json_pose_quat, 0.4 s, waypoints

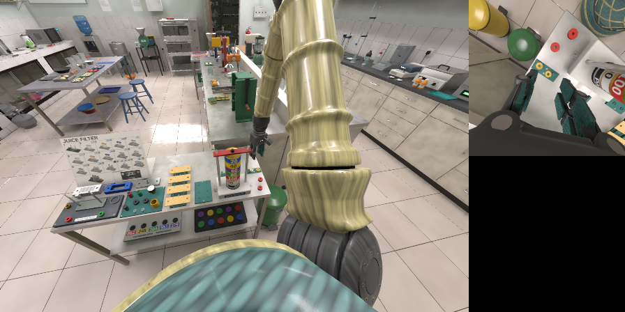R 541 -596 168, -1 1 -100, 21 98 1, 44. Base. Head -41 44. Camera 113 -55 803, 55 -47 -70, -65 -76 0
{"arm": {"position": [0.541, -0.596, 0.168], "rotation": [0.004, -0.105, -0.994, -0.004], "gripper": 0.044}, "base": [0.000, 0.000, 0.000], "head": [-0.711, 0.768]}

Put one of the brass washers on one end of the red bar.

{"arm": {"position": [0.532, -0.615, 0.081], "rotation": [0.005, -0.224, -0.975, 0.000], "gripper": 0.037}}
